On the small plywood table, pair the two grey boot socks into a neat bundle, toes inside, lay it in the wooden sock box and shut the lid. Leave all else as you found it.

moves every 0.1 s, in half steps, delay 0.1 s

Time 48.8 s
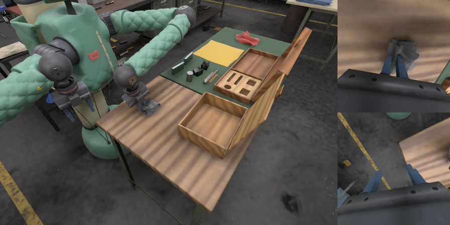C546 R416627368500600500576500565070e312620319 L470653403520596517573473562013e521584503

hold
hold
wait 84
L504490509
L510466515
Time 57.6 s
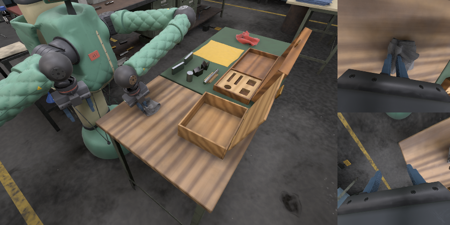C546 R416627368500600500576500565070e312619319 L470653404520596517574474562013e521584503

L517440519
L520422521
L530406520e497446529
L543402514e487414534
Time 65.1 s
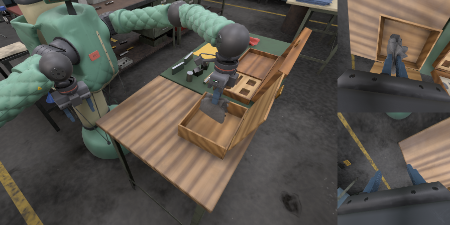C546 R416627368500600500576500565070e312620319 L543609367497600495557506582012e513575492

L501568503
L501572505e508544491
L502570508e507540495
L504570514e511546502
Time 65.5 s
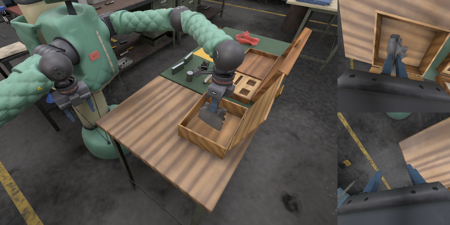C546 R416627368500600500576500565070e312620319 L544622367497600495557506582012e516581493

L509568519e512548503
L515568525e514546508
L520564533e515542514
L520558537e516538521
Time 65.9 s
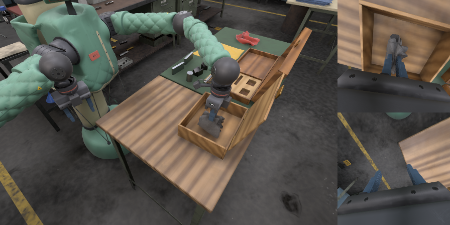C546 R416627368500600500576500565070e312620319 L546637370497600495557506582012e520589498

L526550543
L530540548
L528526544
L523518539499500502519
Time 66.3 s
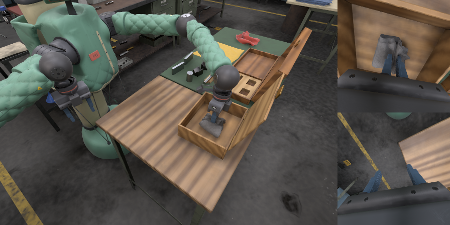C546 R416627368500600500576500565070e312620319 L551648378497600495557506582012e524594505

L516504528
L509500519
L505496512
L505494512501498498505
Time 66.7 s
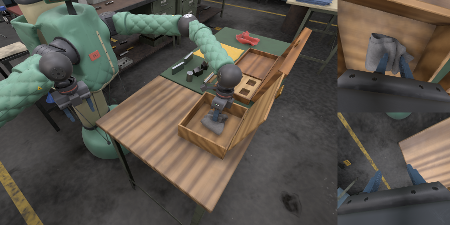C546 R416627368500600500576500565070e312620319 L555650384496600494557507582031e527596511

hold
L500494504500500500500
L499496502
hold
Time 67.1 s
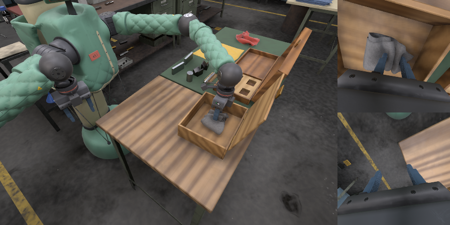C546 R416627368500600500576500565070e312620319 L556650385496600494556507582036e527596512

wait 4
L498496503
hold
L498496503
hold
hold
L499468502e492488479
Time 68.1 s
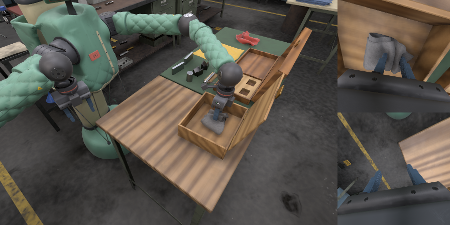C546 R416627368500600500576500565070e312620319 L556650385496600494556507582036e527596512

L500436500e487470479
L503408495
L508402491499500497538
L519394479494500490500
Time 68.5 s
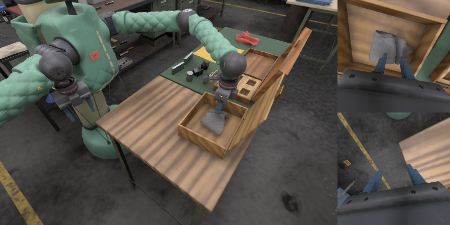C546 R416627369500600500576500565070e312621319 L556637384496600494556507582036e526590511

L527392469487500479500e475446464
L535394460484498472500
L540396456483498469500
L543398451485498470500
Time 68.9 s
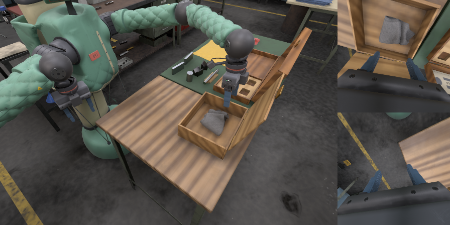C546 R416627368500600500576500565070e312620319 L563616377511598486556505582074e522578507

L543400446485500470500e456462440
L545400447483500469500e456464440
L544400449483498469500e454472441
L543400451482498471500e452476435
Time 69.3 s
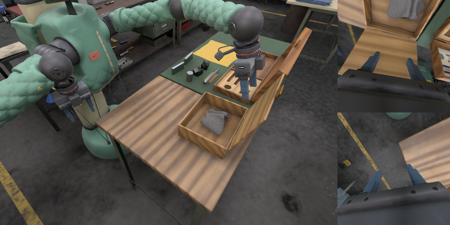C546 R416627368500600500576500565070e312620319 L572595366531592476557502582074e515569499

L542406453482498471500e451480434
L536416458483500469500
L528432468485500470500
L519456483491500481500
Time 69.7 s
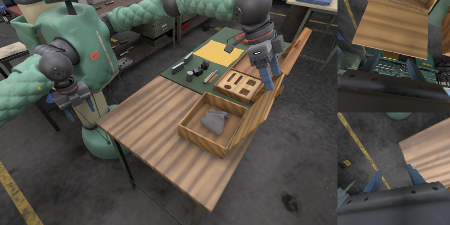C546 R416627368500600500576500565070e312620319 L580578356548581466557500582074e507562490

L505484496495500493500
hold
hold
L498496503
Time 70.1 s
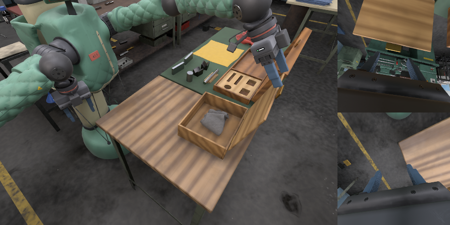C546 R416627368500600500576500565070e312620319 L582574354553577464557500582074e506561489

hold
hold
hold
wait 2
L497498505
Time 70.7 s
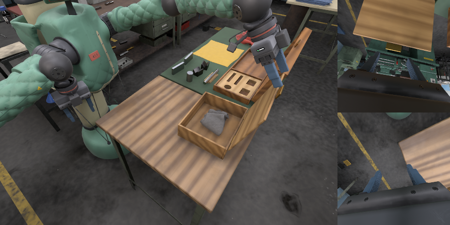C546 R416627368500600500576500565070e312620319 L582574354553577464557500582074e506561489

hold
hold
L497496505
hold
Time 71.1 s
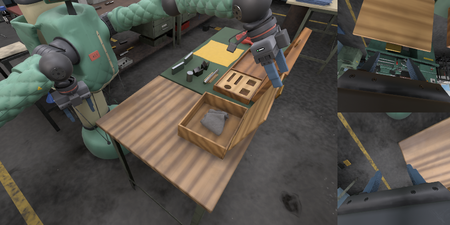C546 R416627368500600500576500565070e312620319 L582574354553577464557500582074e506561490

hold
L507520495
L516542484
L516550484
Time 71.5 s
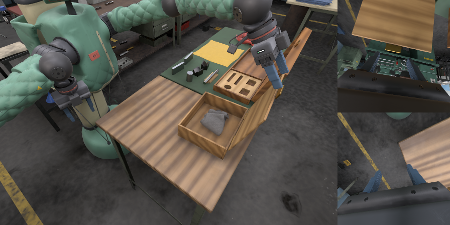C546 R416627369500600500576500565070e312620319 L583577353553577464557500582074e506562489

L510538492
L503518502
hold
hold
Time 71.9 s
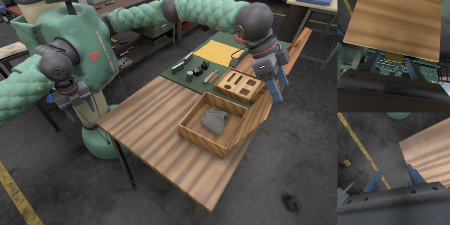C546 R416627368500600500576500565070e312620319 L585585351553577464557500582074e506567486

L496496502500502500493
hold
L498498503
L499496506498500499493
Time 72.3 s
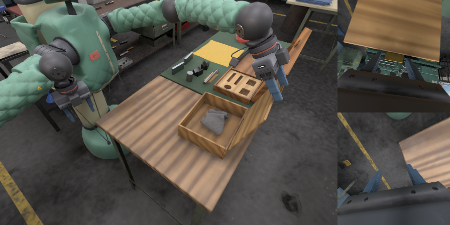C546 R416627368500600500576500565070e312620319 L585585351552577464557500582067e506567486

hold
L497494505500500500493
hold
L496496502500500500493
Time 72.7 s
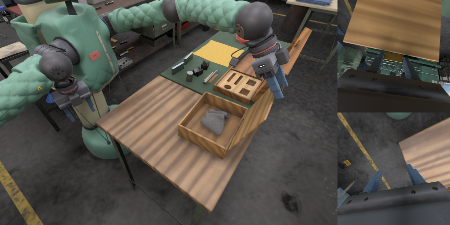C546 R416627369500600500576500565070e312620319 L585584351553577463557500582053e507567486

hold
L500498504500500500493
hold
hold
hold
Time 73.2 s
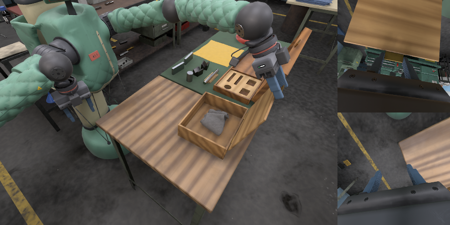C546 R416627368500600500576500565070e312620319 L585584351553577463557500582050e506567486

hold
L471490522499500497500e508486518
L443484543
L422486558499500497500
L420492562498502499500
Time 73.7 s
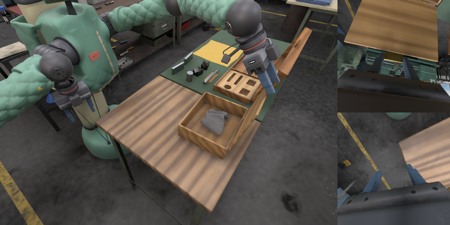C546 R416627368500600500576500565070e312620319 L578583356554575463557500582050e510562494

L419502559498502499500e525480568
L416510560499500497500e518478564
L415522562e517484558
L413532562500500500500e518492557
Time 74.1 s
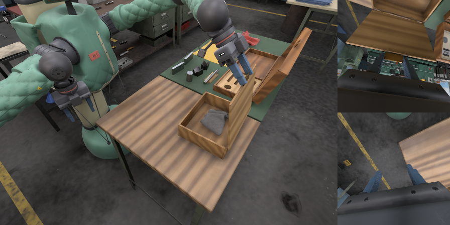C546 R416627368500600500576500565070e312620319 L561584367556573461557500582050e516556513

L419542559500502500500e516500549
L423550557498500499500e515506541
L429560554498500499500e515512534
L435566548498500499500e515516525
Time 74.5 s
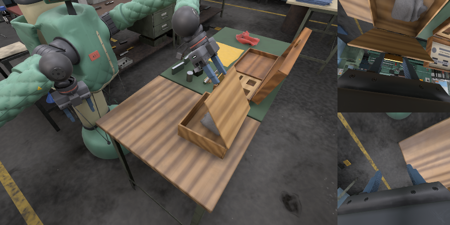C546 R416627369500600500576500565070e312620319 L545593379558571460557500582050e519553526

L442572545499500497500e515522518
L447576539e515526511
L456578532498500499500e514530504
L463580527e514532496
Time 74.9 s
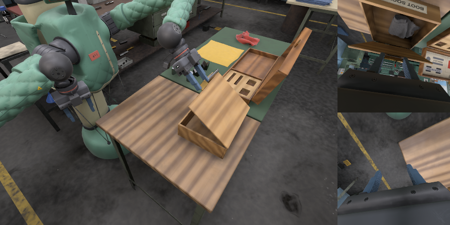C546 R416627369500600500576500565070e312620319 L533607387559570459557500582050e522555534

L471578522499500497500
L476574518
L480572514498500499500e513540486
L487566511e511534485
